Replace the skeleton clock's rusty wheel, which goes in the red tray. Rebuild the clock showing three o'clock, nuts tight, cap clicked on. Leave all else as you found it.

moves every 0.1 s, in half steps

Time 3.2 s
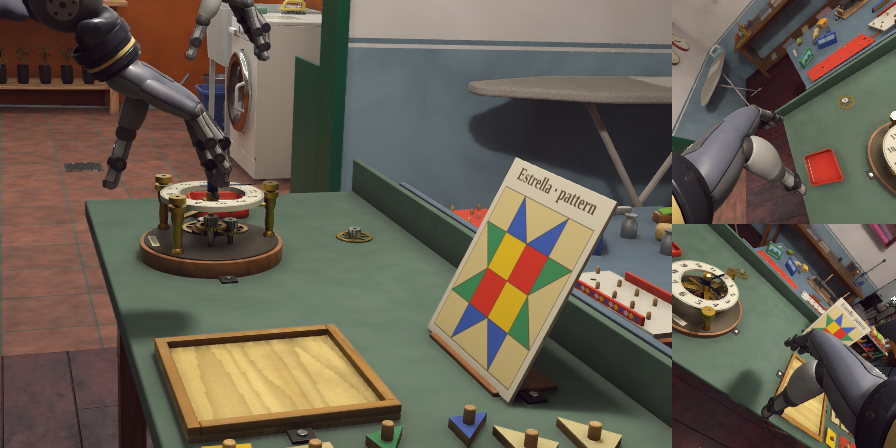C516 R452565507500600500591500541096t515488623i521606624m504606625r487607622l472604602e381459476 L457543623500600500409500459096t515512623i521394624m504394625r487393622l472396602e377527660

hold
R500494500 L500494500
R500480500e498482500 L500480500e500480500
R500464500e500464500 L498464500e500464500
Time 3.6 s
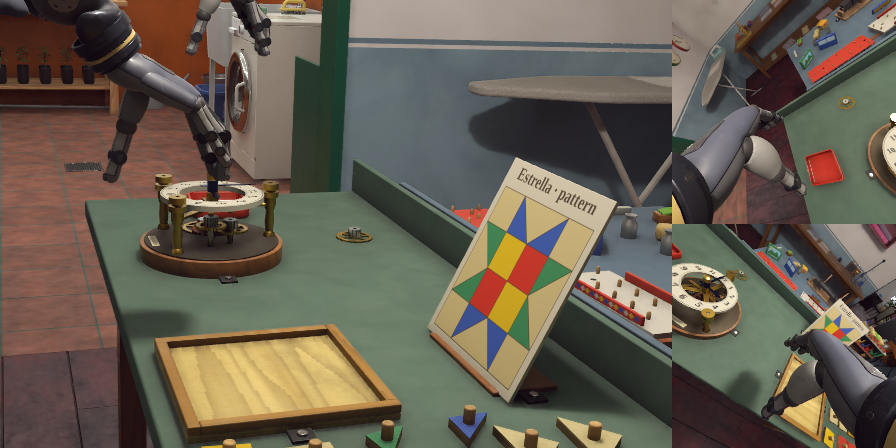C516 R452562507500600500591500541096t515488623i521606624m504606625r487607622l472604602e380457476 L457540623500600500409500459096t515512623i521394624m504394625r487393622l472396602e377526660

R498456500e500456500 L498456500e500458500
R498458500e500458500 L498458500e500460500
R500468500e506464501 L500468500e500464500
R500484500e506478501 L500484500
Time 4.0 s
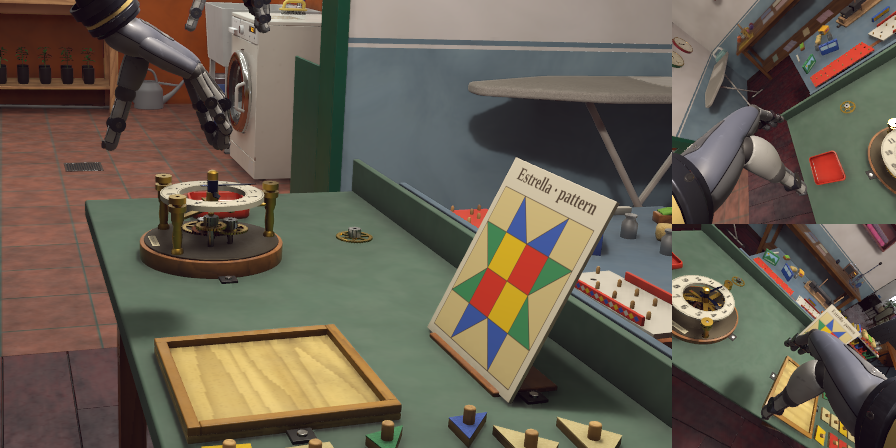C516 R452554507500600500591500541096t515488623i521606624m504606625r487607622l472604602e380448476 L457532623500600500409500459096t515512623i521394624m504394625r487393622l472396602e377517660

Re502494500
hold
hold
hold
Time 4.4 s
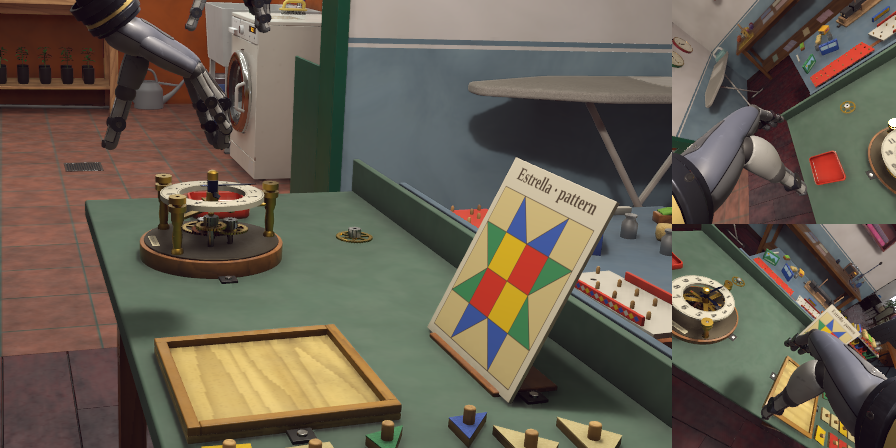C516 R452554507500600500591500541096t515488623i521606624m504606625r487607622l472604602e381448476 L457532623500600500409500459096t515512623i521394624m504394625r487393622l472396602e377516660

R500498500 L500498500
B503500509
B510500525
R502500504 L501502506 B517501542
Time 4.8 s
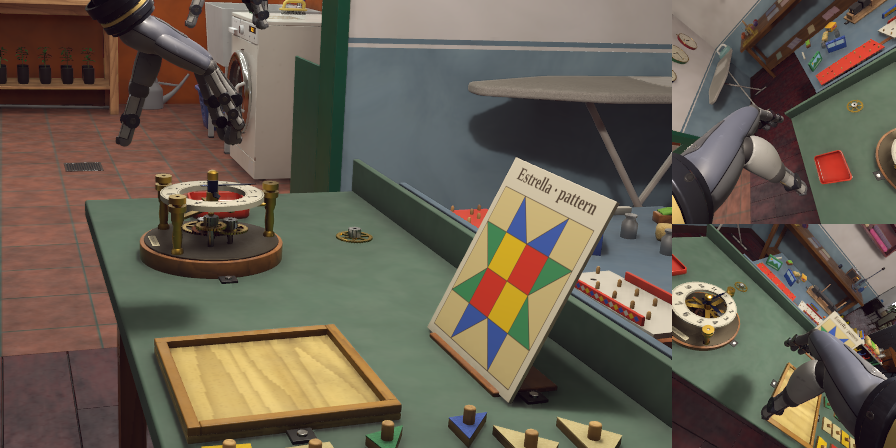C516 R457554514500600501589500545096t515488623i521606624m504606625r487607622l472604602e385448479 L456531630500600501411500454096t515512623i521394624m504394625r487393622l472396602e376516663

R505502510 B520501551
B519501549
B515501536
R495496493 B507500516
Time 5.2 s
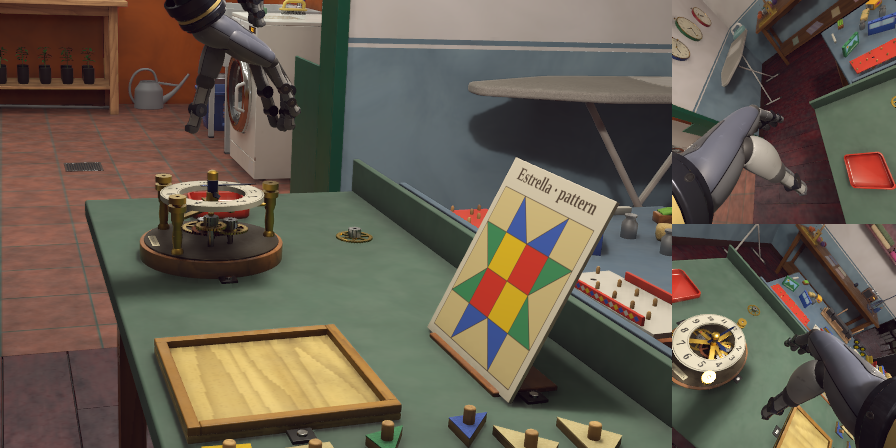C516 R469554539500600499582501557096t515488623i521606624m504606625r487607622l472604602e404447495 L453533655500600499418499443096t515512623i521394624m504394625r487393622l472396602e368516675

R495496490 L495492488
hold
hold
hold
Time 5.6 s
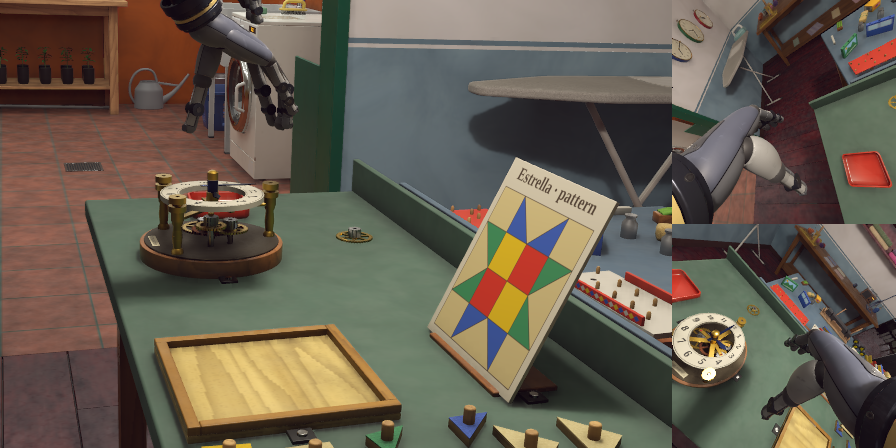C516 R468554537500600500583500556096t515488623i521606624m504606625r487607622l472604602e404448495 L453532652500600500417500444096t515512623i521394624m504394625r487393622l472396602e368516675

hold
hold
hold
R498500496
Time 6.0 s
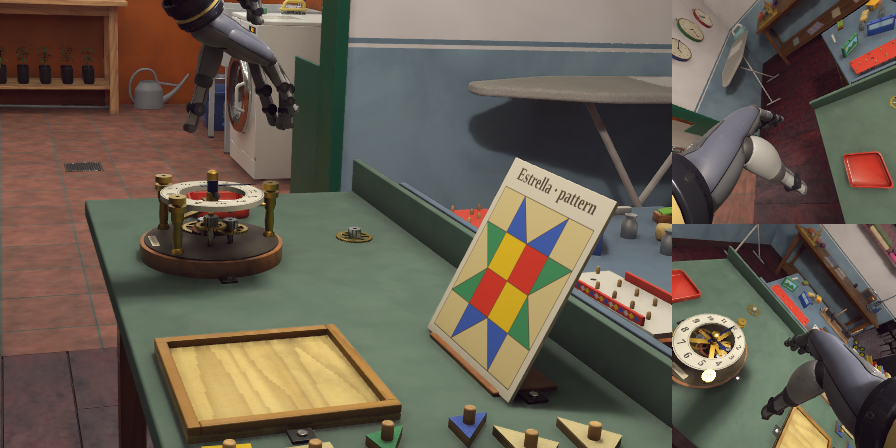C516 R469554537500600500583500556096t515488623i521606624m504606625r487607622l472604602e404448495 L453532652500600500418500443096t515512623i521394624m504394625r487393622l472396602e368516675

hold
R500500502
Ri499500500m500495500r500499500
Ri497500500m500471496r500482501l500495503
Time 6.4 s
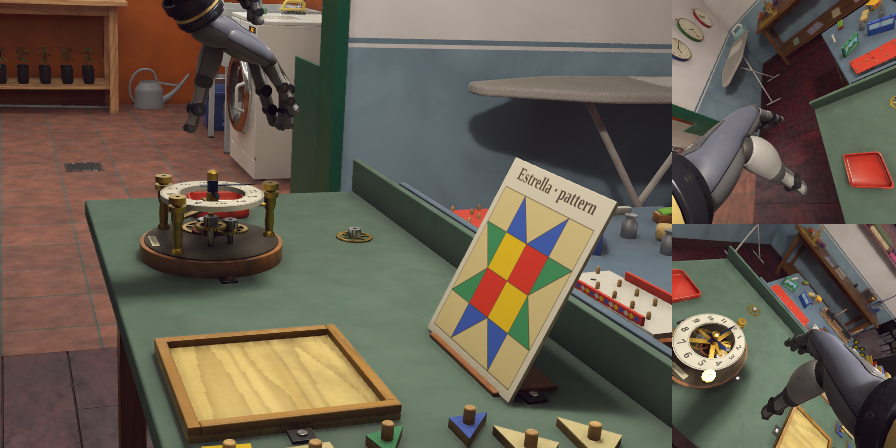C516 R469554537500600500583500556096t515488623i521606624m504603625r487606622l472604602e404448495 L453532653500600500418500443096t515512623i521394624m504394625r487393622l472396602e368516675

Ri495500500m501446477r501452490l503467506
Ri495500500m502446460r502437461l507440489
Rm502467455r502455449l507442460
Rm501489470r502480459l502469454
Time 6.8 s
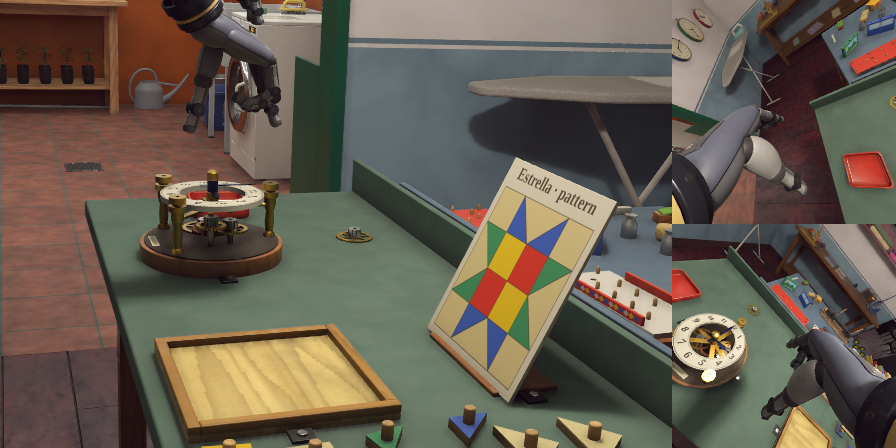C516 R469554537500600500583500556072t515488623i515605624m506544582r489541580l478539581e404448495 L453532653500600500418500443096t515512623i521394624m504394625r487393622l472396602e368516675

Rr501497482l501494468
Rr500499496l501500491
Rr500501495l501500496
hold
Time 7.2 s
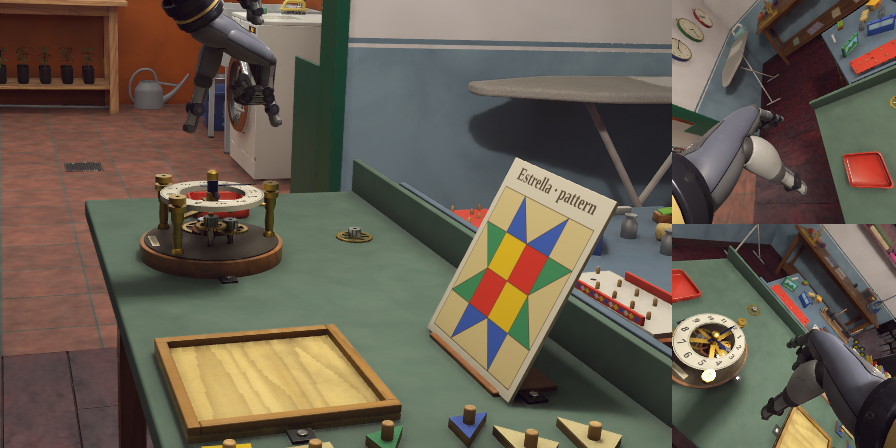C516 R469554537500600500583500556072t515488623i515605624m506544575r490540568l479539561e404448495 L453532653500600500418500443096t515512623i521394624m504394625r487393622l472396602e368516675

Rr500500498l500500498
Rr500500499l500500499
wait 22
R502498502502500498500
R505496507504500496500
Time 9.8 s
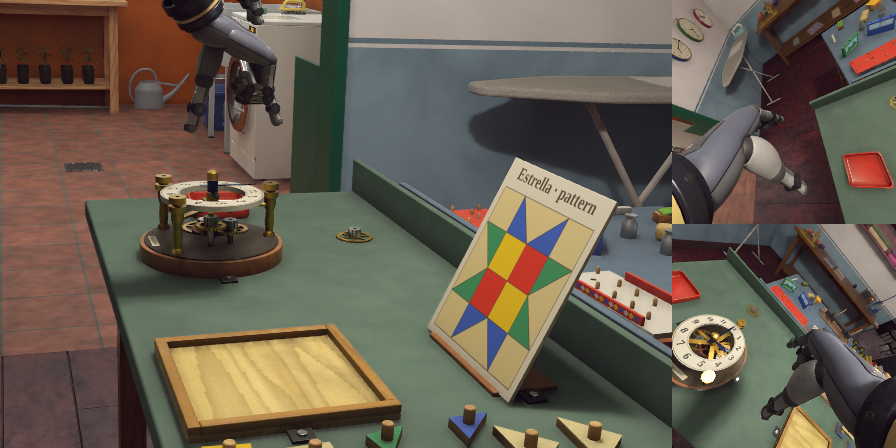C516 R469554538501600501583499556072t515488623i515605624m506544575r490540566l479539560e404448494 L453532653500600500418500443096t515512623i521394624m504394625r487393622l472396602e368516675

R507496509507500495500
R511494511511498493500
R515492515513498491500
R519490516515500487500
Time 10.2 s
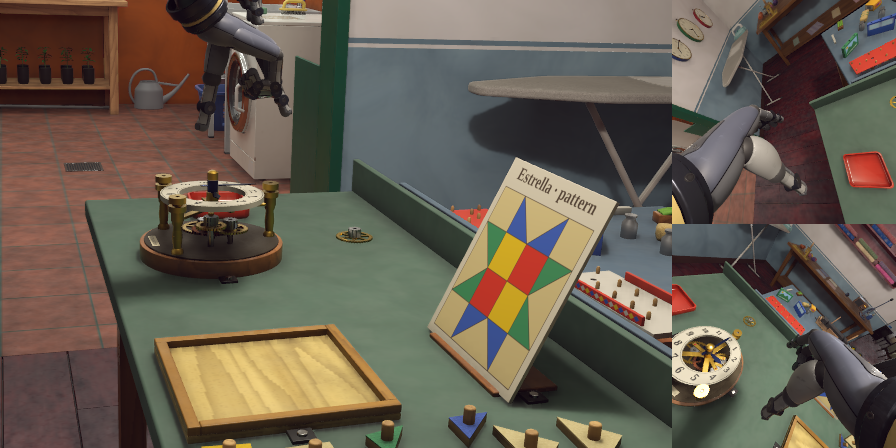C516 R472552541507599509582489556072t515488623i515605624m506544575r490540566l479539560e404451489 L453532653500600500418500443096t515512623i521394624m504394625r487393622l472396602e368516675

R521488518515502485500e502532460
R522488518517504485500
R527488516518506483500
R529488515516506483500e504554452
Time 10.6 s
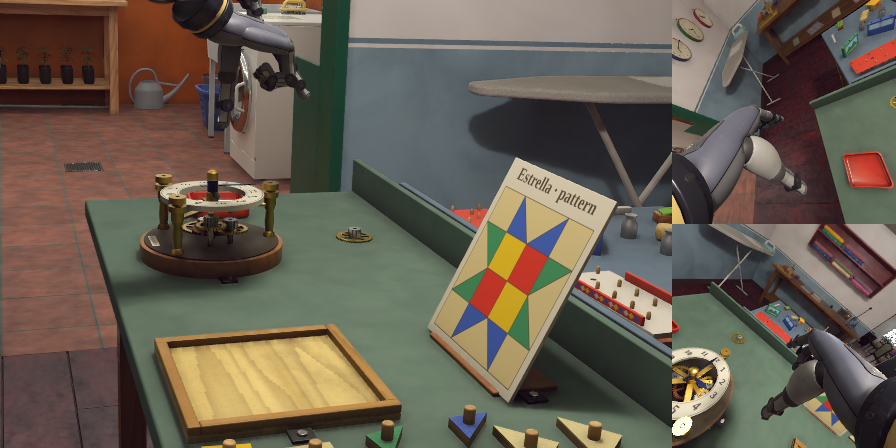C516 R478550545519596521581473551072t515488623i515605624m506544575r490540566l479539560e404459481 L453532653500600500418500443096t515512623i521394624m504394625r487393622l472396602e368516675

R527490512513508485500e504562450
R525496512511510487500e506568452
R521502512509510491500e510574459
R517508516507508495500e511580461
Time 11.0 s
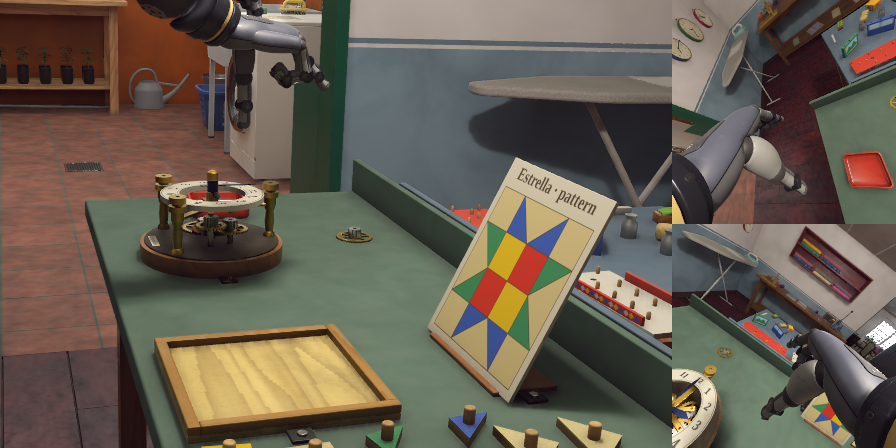C516 R484549548528592527582463543072t515488623i515605624m506544575r490540566l479539560e406473471 L453532653500600500418500443096t515512623i521394624m504394625r487393622l472396602e368516675

R510516519504506500500e515584467
R504520522500502504500e518582478
R500520522494500503500e519576488
R500518518488498505500e519574492
